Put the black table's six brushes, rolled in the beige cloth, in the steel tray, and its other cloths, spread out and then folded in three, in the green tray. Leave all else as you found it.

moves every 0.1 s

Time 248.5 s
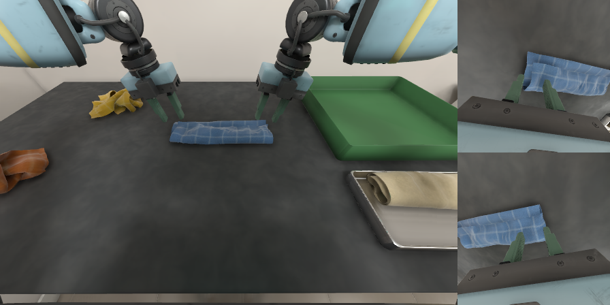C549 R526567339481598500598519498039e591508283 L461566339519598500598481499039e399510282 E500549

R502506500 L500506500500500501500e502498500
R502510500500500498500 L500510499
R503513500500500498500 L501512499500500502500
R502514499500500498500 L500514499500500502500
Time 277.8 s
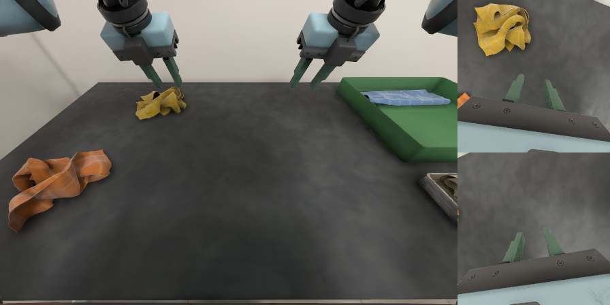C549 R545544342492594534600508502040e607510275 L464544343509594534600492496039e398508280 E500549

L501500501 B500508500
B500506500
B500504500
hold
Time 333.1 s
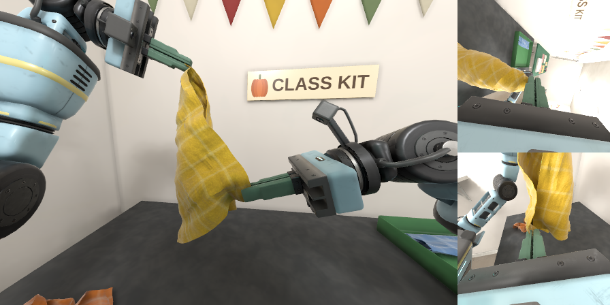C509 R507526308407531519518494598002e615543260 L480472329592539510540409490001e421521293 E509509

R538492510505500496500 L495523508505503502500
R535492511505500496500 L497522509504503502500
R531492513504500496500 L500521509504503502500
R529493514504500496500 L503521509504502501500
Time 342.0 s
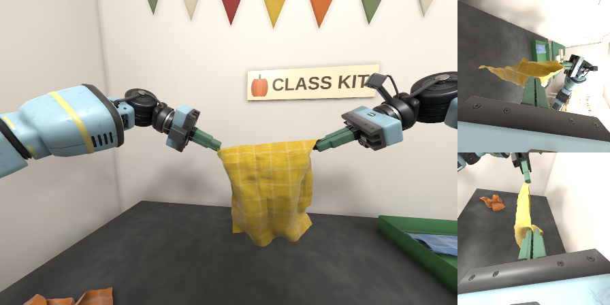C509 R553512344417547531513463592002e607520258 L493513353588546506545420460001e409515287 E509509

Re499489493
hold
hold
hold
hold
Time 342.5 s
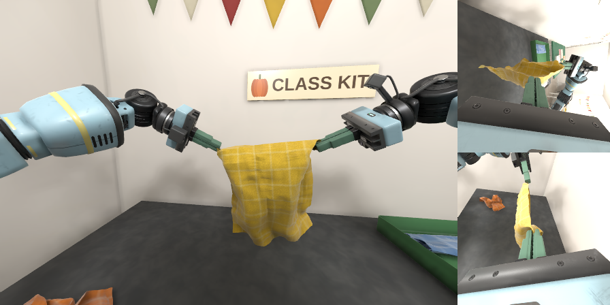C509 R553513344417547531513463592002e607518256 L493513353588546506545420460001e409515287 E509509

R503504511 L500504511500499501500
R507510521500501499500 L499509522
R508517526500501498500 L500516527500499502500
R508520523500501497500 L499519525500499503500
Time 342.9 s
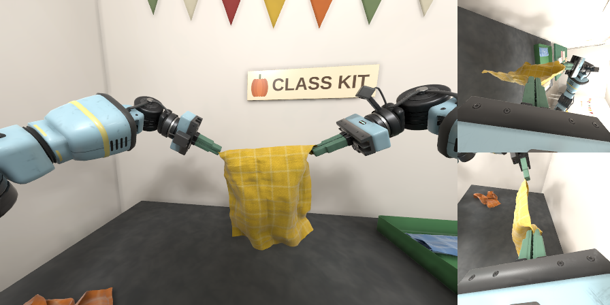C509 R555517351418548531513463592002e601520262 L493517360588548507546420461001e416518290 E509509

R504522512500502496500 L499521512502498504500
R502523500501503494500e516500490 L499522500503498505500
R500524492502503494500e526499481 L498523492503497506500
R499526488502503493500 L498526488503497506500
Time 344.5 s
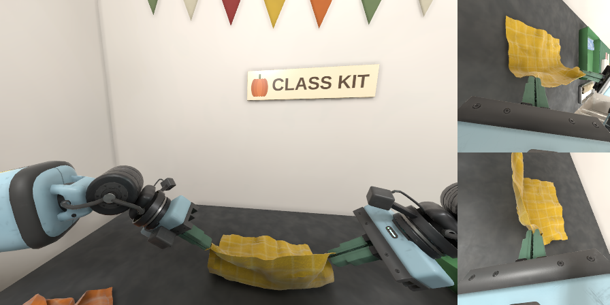C509 R551567316445572542513457590002e631537237 L487567326565572524575444463001e382534280 E509509

R496529473499503495500 L496528473501498505500
R497528472499503495500 L496528472501498506500
R496527472498503494500 L496527472500497507500
R496528472498503493500 L496528472499497507500
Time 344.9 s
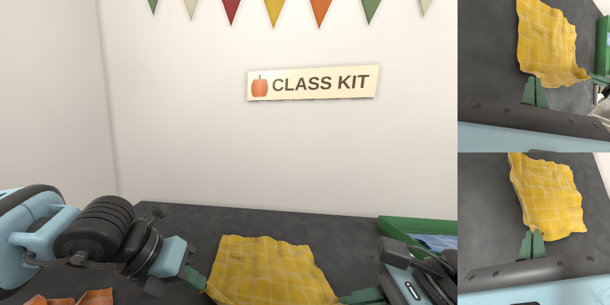C509 R549580304453577543514458590002e634539231 L485579313558577528581452466001e379535278 E509509

R496525474498502494500 L496526473499497506500
R497522475498502494500e502509499 L496522475499498506500
R497518478498503495500e500506501 L497518477499498506500
R497515480497502496500 L498515480499498505500e503506505
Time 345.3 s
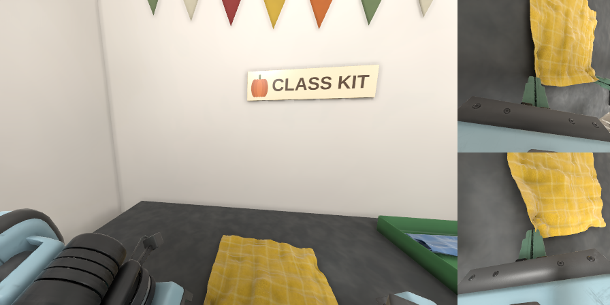C509 R547588293460581542514460590002e635542230 L484588303550582529586459469001e380535279 E509509

R498511484498501497500 L497511484499499504500e501508504
R498507489499501497500 L498507489500499503500
R499504494 L499504494
L500502498
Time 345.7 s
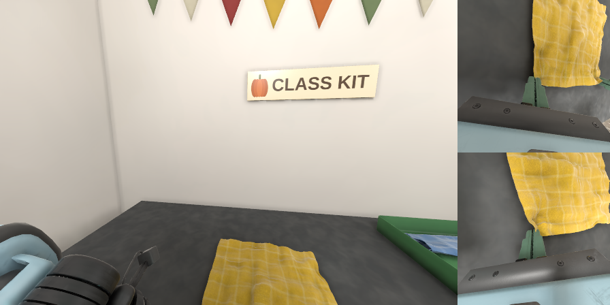C509 R547591289464583541513461591002e635541231 L483591298547583530587462470001e381538280 E509509

hold
hold
E499502
E496518
E490547
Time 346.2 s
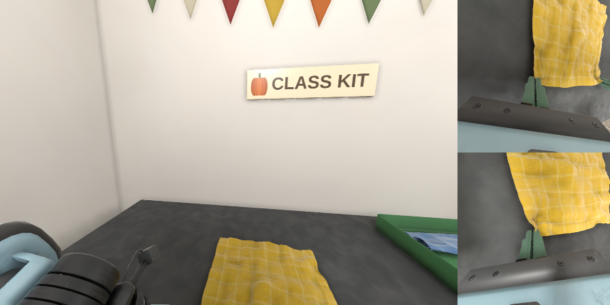C510 R546591289463583541513461591002e635541231 L483591298547583530588461471001e381537279 E508510

E483581
E477606
E475616
E477607
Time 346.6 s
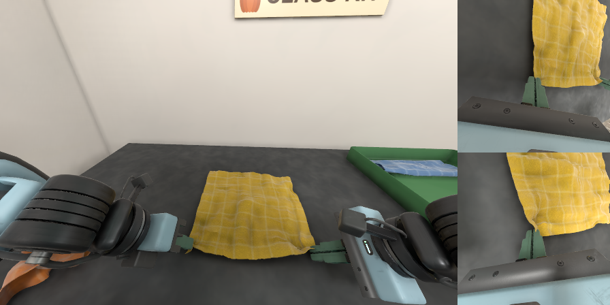C533 R541582294460583538506461592002e634532243 L477581298544583533590461478001e377528271 E503533

E483581
hold
hold
hold
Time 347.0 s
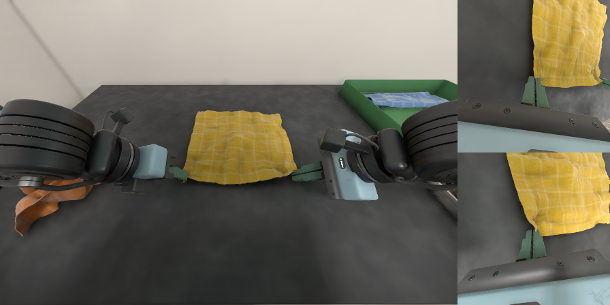C549 R538576298458583536501461592002e633526253 L473576299542583536591461483001e375522266 E500548

hold
hold
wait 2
R500500500500500500510 L500500500499500500510
R500501499499500500512 L500501499499500500513
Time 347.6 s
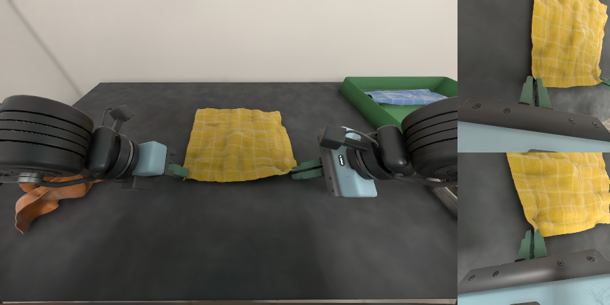C549 R537576298458584536500461592011e633526253 L473575299542584535591461483013e374522266 E500549

R501501499499501499500 L500501499499500501500
R501501498499501498500 L499502498499499502500
R502500496498500498500 L498501497499499502500
R503500494498501498503 L497500496498499502503
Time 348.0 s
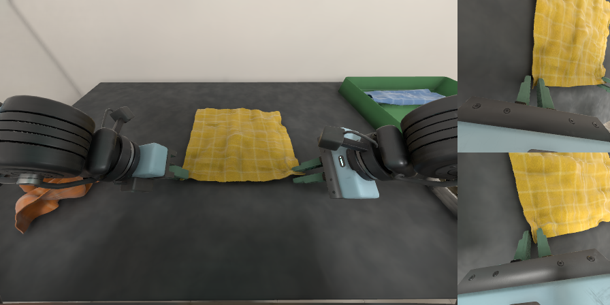C549 R538576297461585534500463593017e633525253 L473576298540585534592463485017e375522267 E500549

R505500492499501498500 L495499495498499502500
R506499490499501497500 L493499495499499503500
R507499491498501497500 L493499496499499503500
R507499493498501497500 L493498497498499503500
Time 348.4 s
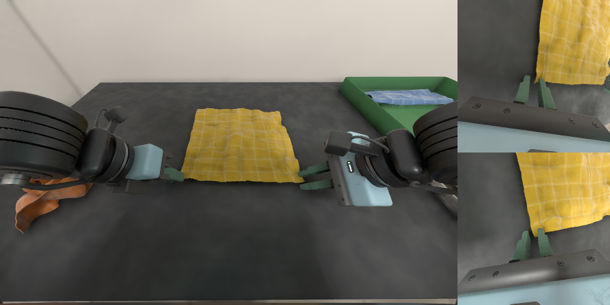C549 R541576293465588533501465594017e634525252 L470576296536588533593467487017e375521266 E500549

R507495496498502496500 L493494498498501504500
R507489498497502495504 L493489500498504504504
R507484499496501495500e497497504 L493484501497505504500e498501498
R506480499496501495500e496499506 L494480501497506504500e500503501
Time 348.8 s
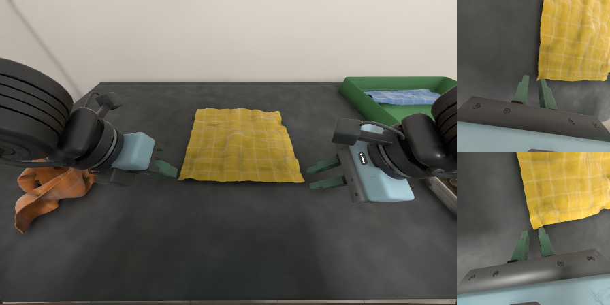C549 R544570292472591529500470595021e633523252 L467570296532591527594472483021e374519265 E500549

R505480499497501496500e496499506 L495480501497507505500e502498502
R504482499498501497500e495499506 L496482502497508505500
R503486501498501498500 L498486504499509505500
R500489504499500499503 L500489506502510504503
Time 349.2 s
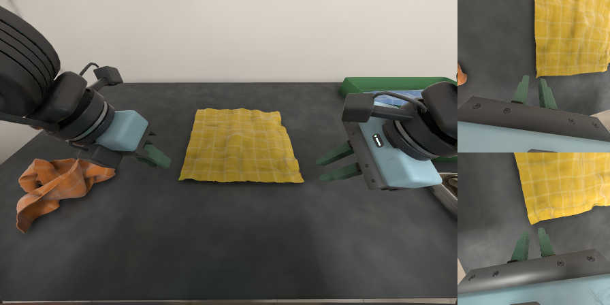C549 R545563293476593526501473596021e632523254 L465563298528593522593478471021e375518266 E500549

R499490507499500499500 L501491508503511504500
R499490509 L501491511504512504500
R499491513 L501491514504514504500
R499491516500500499500 L501491515504515504500
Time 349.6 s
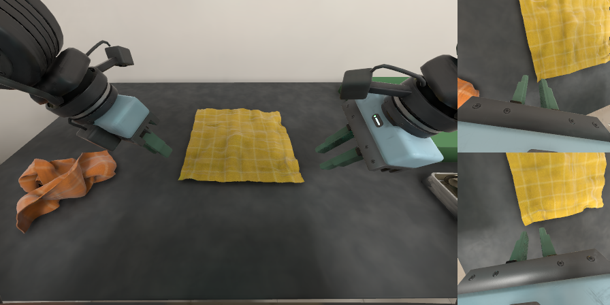C549 R545559298477594526500474596024e629521257 L466559303527594521587486452024e378517268 E500549

R498491518499500499500 L502491517504516504500
R497491519 L502491519505516505500
R498492521 L502492521505516505500
R498492523500501499503 L502492522505517505500
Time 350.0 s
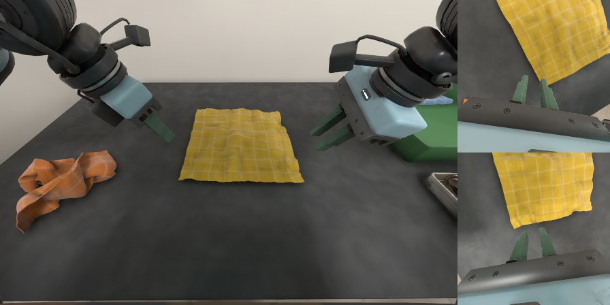C549 R544555307478594525500475597024e626519261 L467555311526594521573496431024e381516271 E500549

R497492525 L502492522505518506500e511495508
R497493525e489494510 L502493523505517506500
R498493525500500500500e488494510 L503493523505517505500
R498493526e488497511 L503493523505517505503
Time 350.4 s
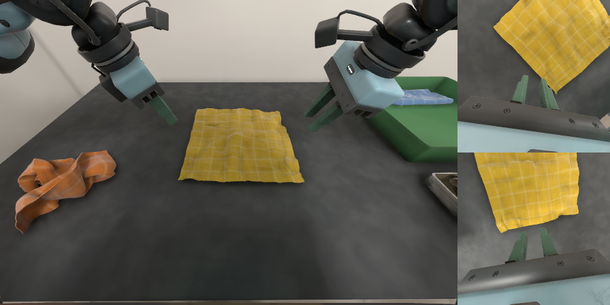C549 R543552318479595524501475597027e621517266 L468551321524595521552506415024e387514275 E500549

R497493526500500500500e487498512 L502494523505517505500
R497494525e488496510 L502494522505516505500
R497494524500500500500 L502495521505515504500
R497495524 L502495521505515504500
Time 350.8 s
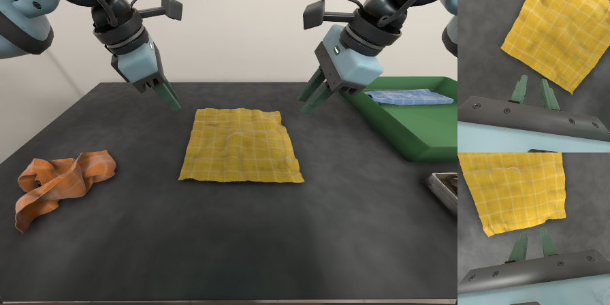C549 R542549329479595524501476597027e615516271 L469549331522595522529515405027e392514279 E500549

R497496523 L502496520504514504500
R498496521500500500503 L503496518504513504503
R499496518 L502496516503511504500
R498497516 L502497514503509503500
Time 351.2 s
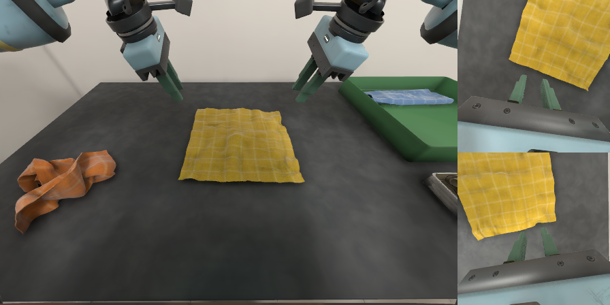C549 R541548338479595523501476597030e610515275 L470547339521595523509521403030e397514282 E500549

R498497514 L501498512503508502500
R499498511 L501498510502507502500
R499498507 L501498507501504501500
R500499504 L501499504501502501500
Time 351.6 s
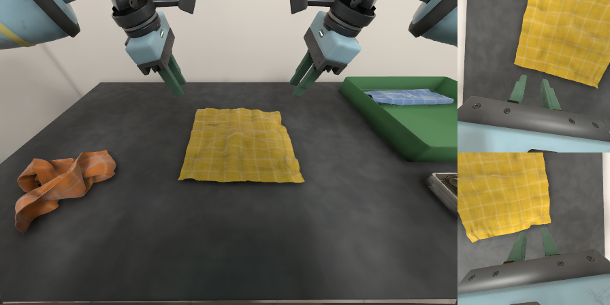C549 R541547342479595524501476597030e606515278 L470546343521595523501524403030e400514284 E500549

R500499502
hold
hold
R499506507498500498500 L502506508498500501500
R499513516496501496500 L504513518496500503500
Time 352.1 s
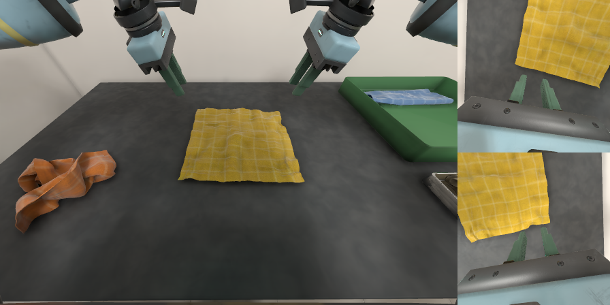C549 R541547344480595523500477597030e605515279 L471547344520595523500523403030e402515285 E500549

R498522526494501495500 L506522529494499505500
R497527531493501494500 L507526535493499507500
R497528529493501493500 L507528533493499507500
R498527525493501493500 L506526529493499506500
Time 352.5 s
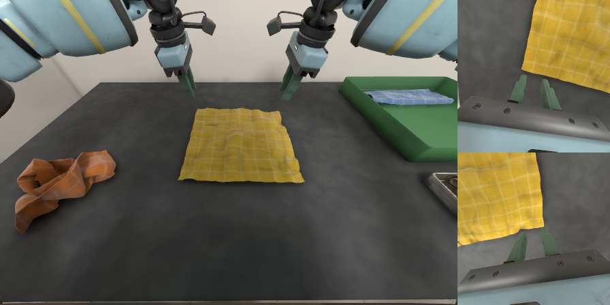C549 R540558355489599513500487599030e590518287 L474558357511599513499513401030e420518292 E500549

R497524519494501494500 L505525523494499506500
R497524514494501495500 L505524517494499506500
R498521510495500496500 L504521512495499505500
R499516507497500496500 L503516508497500504500
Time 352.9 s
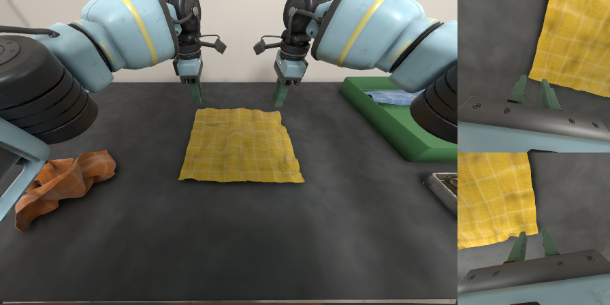C549 R539569362497600503500497600030e576523292 L476568365503600503500503400030e442524294 E500549

R499511504498500497500 L501511506498500503500
R498509503498500498500 L500509503e543510494
L501506500499500501500e526506495
R500502501 Le509502498
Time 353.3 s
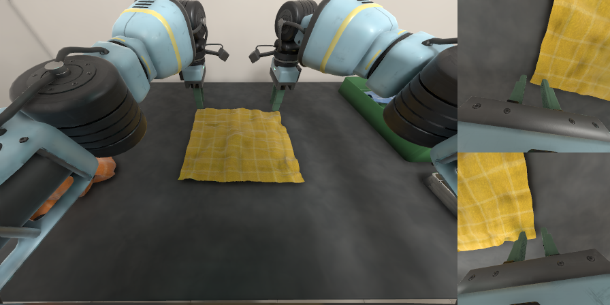C549 R538573363500600500500500600030e570525293 L476572367501600500500500400030e458528292 E500549

hold
hold
R500506500 L500505501e481501504
R500512500 L500511501e474505506
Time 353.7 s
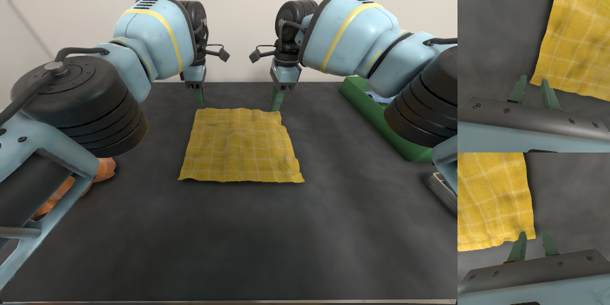C549 R538573363500600500500500600030e570526293 L477572367500600501499501400030e455528293 E500549

R499513501 L499514500e482507504
R500511501 L501511500e490507501
R500508500 L500508500e494504500
R500506499 L499506500e496503500
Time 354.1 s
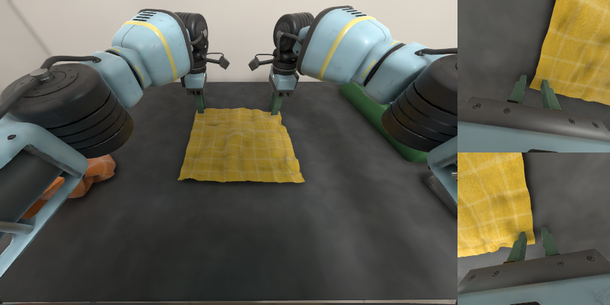C549 R539578364500600500500500600030e571528294 L477577367500600500500500400030e450530294 E500549

R500505499 L500504500
hold
hold
R500502501499500500496 L500502501500500500496
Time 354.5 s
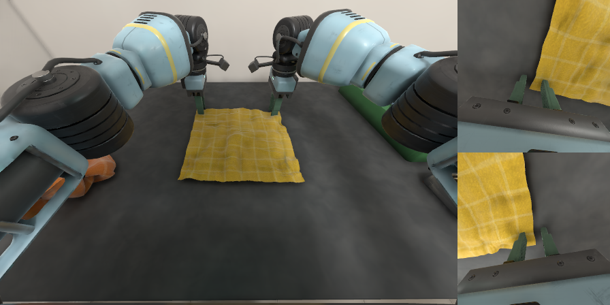C549 R538579363500600500500500600030e572528294 L476578367500600500500500400030e450531295 E500549

hold
hold
R500501500500500500495 L500502501500500500495
hold
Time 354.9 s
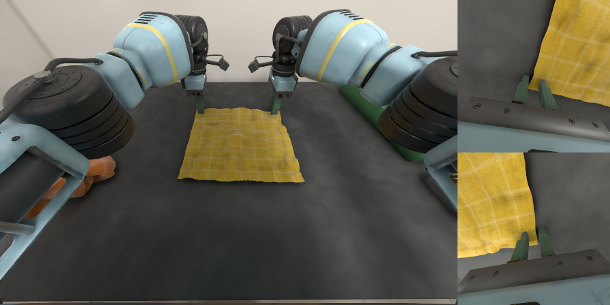C549 R538579363500600499500501600021e571529294 L476578367500600500500500400021e450531295 E500549

R500502500 L500501500
R500502500501500500496 L500501500501500500496
hold
R500502500
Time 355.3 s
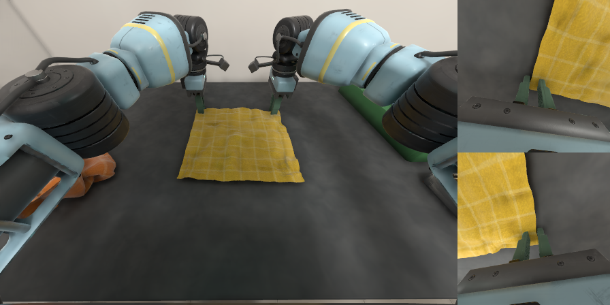C549 R538579363500600500500500600017e572528294 L476578367500600501500501400017e448531295 E500549

hold
hold
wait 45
R500502500499500500496 L500501500500500500495
hold
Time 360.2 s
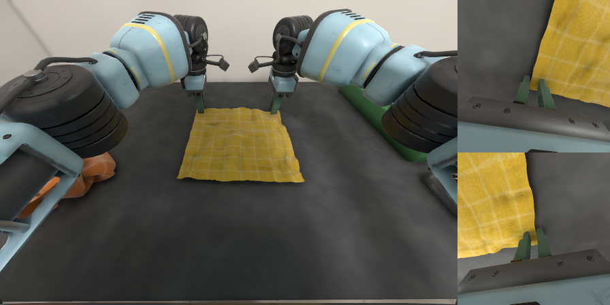C549 R538579363500600500500500600013e572528294 L476578366500600501500501400017e447531295 E500549

hold
R500502500
R500502500500500500493 L501501500500500500494
R500502500500500500493 L501501500500500500494
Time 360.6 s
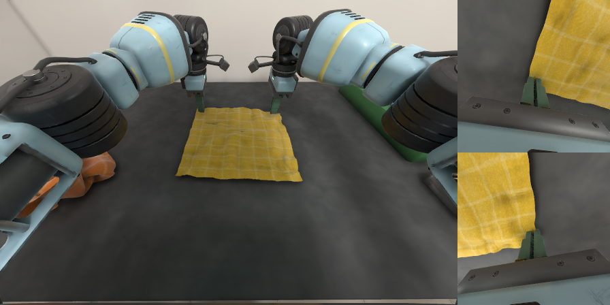C549 R538579363500600500500500600003e572528294 L477578366500600501500501400003e447531295 E500549

R500502499500500500495 L500500500500500500495
hold
hold
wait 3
R500496499500500500514 L501495499500500500514
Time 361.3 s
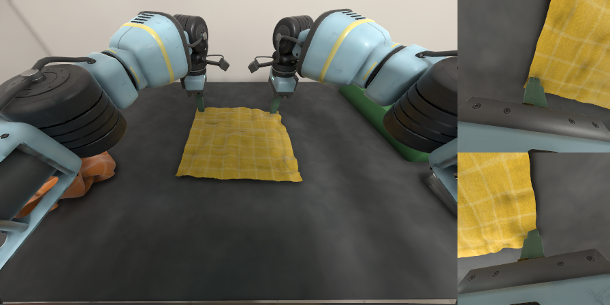C549 R538579363500600500500500600000e572528294 L476578366500600501500501400000e447531295 E500549

R500490498500500500526 L501490498500500500526
R499488497 L501489497
R499491495500501500525 L501492496500500500521
R499494495 L500495497
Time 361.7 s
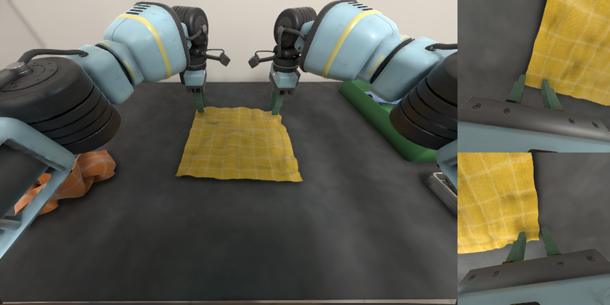C549 R538575361500600500501500600038e574526293 L477574365500600501500501400038e445529295 E500549

R499496496 L500497498
R499498498 L501498498
L500499499
hold
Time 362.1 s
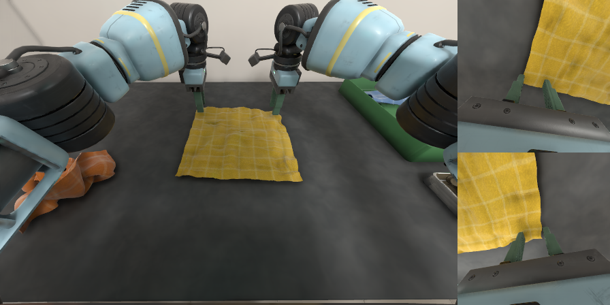C549 R538574360500600500501500600038e575525293 L477573364500600501500501400038e443528295 E500549

hold
R500506497500500500497 L499506499500500500497
R500511495 L498512499
R501512497 L498512500
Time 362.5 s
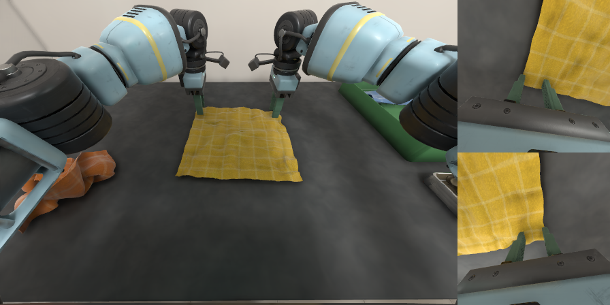C549 R538577359500600500501500600035e577526293 L476576364500600501500501400035e441529295 E500549

R500509499 L500509500
R500506500 L501506500
R500504500 L500504500
hold
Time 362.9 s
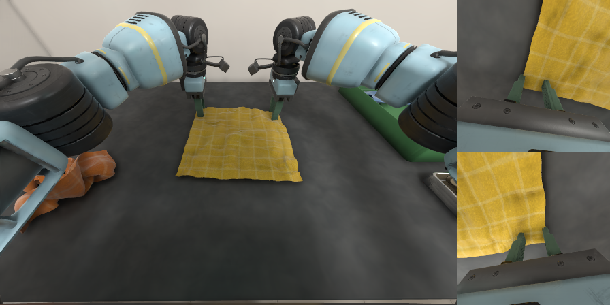C549 R538579359500600500501500600035e577528293 L476578364500600501500501400035e441531296 E500549

R500502500
hold
hold
R500502500500500500496 L500502500500500500496
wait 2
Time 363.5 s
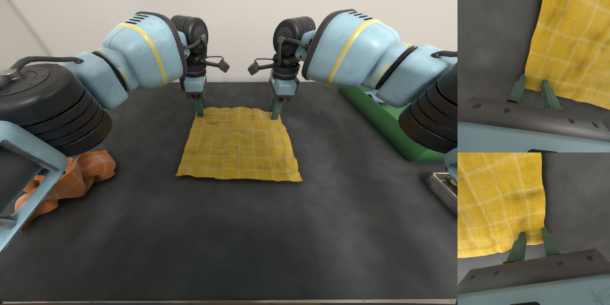C549 R538579359500600500501500600031e577528293 L476578364500600501500501400031e440531296 E500549

hold
R500502500499500500496 L500502500500500500496
hold
hold
hold
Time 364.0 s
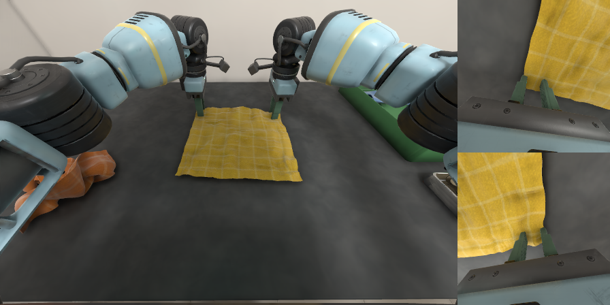C549 R538579359500600500501500600027e577528293 L476578364500600501500501400027e440531296 E500549

R500502500500499500496 L500502501500500500496
L500502500
R500502500500500500500
hold
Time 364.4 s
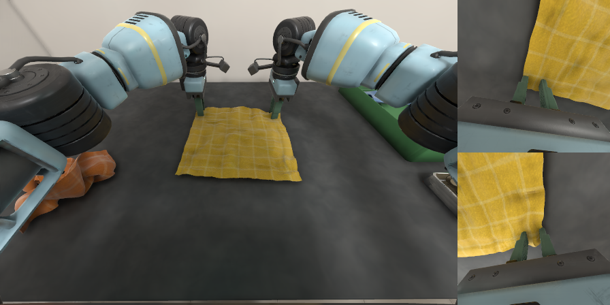C549 R538579359500600500501500600023e577528293 L476578364500600501500501400023e440531296 E500549

hold
R500502500500500500497 L500502501500500499497
R500502500500500500497 L500501500
L500501500500500500497
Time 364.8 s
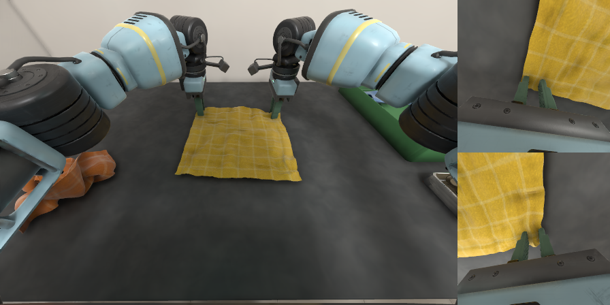C549 R538579359500600500501500600020e578528293 L476578363500600501500501400018e440531296 E500549

L500502500500500500490
hold
L500501501500500500509
hold
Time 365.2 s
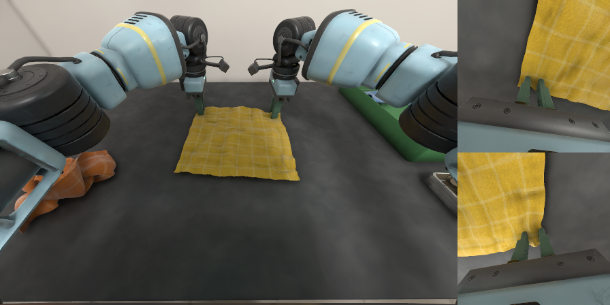C549 R538579359500600500501500600020e578528293 L477578364500600501500501400019e440531296 E500549

hold
hold
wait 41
R500502499500500500496 L500501500500500500497
hold
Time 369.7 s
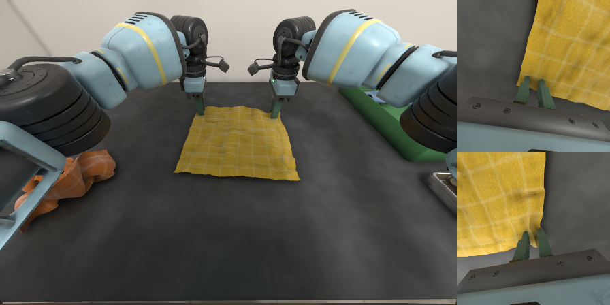C549 R538579358500600500501500600016e578528293 L477578363500600501499501400016e440531296 E500549

hold
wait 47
R500503500499500500496 L500501500500500500496
hold
R500502499500500500500
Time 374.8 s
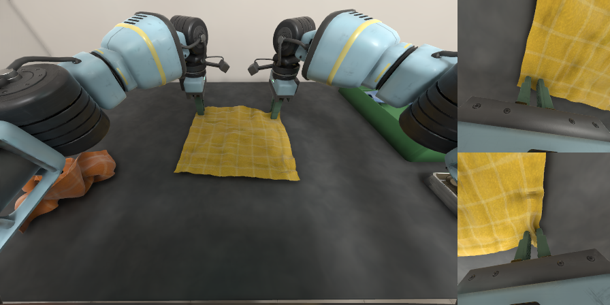C549 R538579358500600500501500600012e578528293 L477578363500600501500501400012e440531296 E500549

L500501500
R500502500500500500494 L500501500500500500494
R500502500500500500494 L500501499500500500494
R500502499500500500495 L500501499500500500495
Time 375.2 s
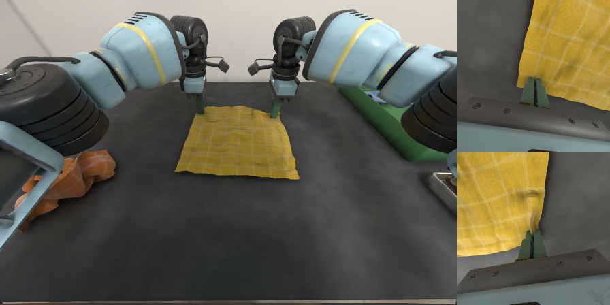C549 R538579358500600500501500600003e578528293 L477578363500600501500501400003e439531296 E500549

hold
hold
hold
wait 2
L500497500499500500510
